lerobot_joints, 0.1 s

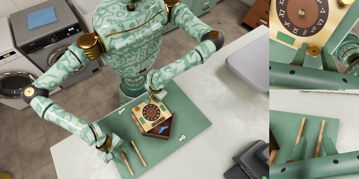R joints 93 75 -100 107 -117 43 4, 547 -358 96, 60 25 -76, 39 -92 0, 39. L joints 102 2 -102 99 -115 93 -7, 372 -60 86, 0 1 -100, -97 -25 0, 36. Torso joints 336. Base. Camera 616 -284 808, -43 19 -88, 52 85 -7
{"right_j1.pos": 92.6, "right_j2.pos": 75.2, "right_j3.pos": -99.8, "right_j4.pos": 107.1, "right_j5.pos": -116.9, "right_j6.pos": 43.4, "right_j7.pos": 4.0, "right_grip.pos": 36, "left_j1.pos": 101.8, "left_j2.pos": 1.6, "left_j3.pos": -102.1, "left_j4.pos": 99.2, "left_j5.pos": -114.7, "left_j6.pos": 93.0, "left_j7.pos": -6.8, "left_grip.pos": 33, "t1.pos": 336.0, "forward.pos": 0.0, "left.pos": 0.0, "turn_left.pos": 0.0}

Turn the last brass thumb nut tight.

{"right_j1.pos": 92.6, "right_j2.pos": 75.2, "right_j3.pos": -99.8, "right_j4.pos": 107.0, "right_j5.pos": -116.9, "right_j6.pos": 43.4, "right_j7.pos": 3.9, "right_grip.pos": 36, "left_j1.pos": 99.6, "left_j2.pos": 1.9, "left_j3.pos": -99.9, "left_j4.pos": 99.2, "left_j5.pos": -118.3, "left_j6.pos": 96.5, "left_j7.pos": 21.4, "left_grip.pos": 33, "t1.pos": 336.1, "forward.pos": 0.2, "left.pos": 0.2, "turn_left.pos": 0.0}
